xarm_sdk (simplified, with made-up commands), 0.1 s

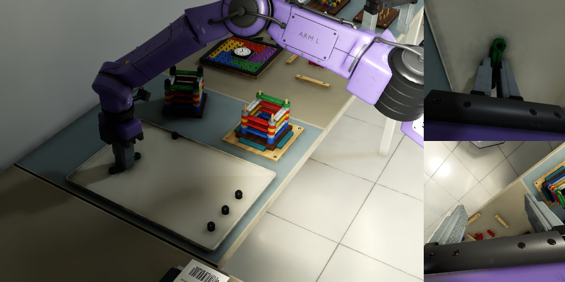R 359 8 1042, 0 0 -100, 0 100 0, 94. L 501 598 797, 0 0 -100, -95 -32 0, 15. Base. Camera -454 886 1622, 69 -37 -62, -48 -88 0
right.set_servo_cartesian([358.8, 7.8, 1041.6, -180.0, 0.0, 180.0])
right.set_gripper_position(850)
left.set_servo_cartesian([501.3, 597.8, 797.4, 179.9, 0.0, -71.6])
left.set_gripper_position(131)
base.move(0.0, 0.0, 0.0)

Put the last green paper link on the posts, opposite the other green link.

right.set_servo_cartesian([358.7, 7.5, 1041.7, -180.0, 0.0, 180.0])
left.set_servo_cartesian([500.9, 596.1, 817.1, 180.0, 0.0, -72.1])
left.set_gripper_position(87)
base.move(0.1, 0.0, 0.0)
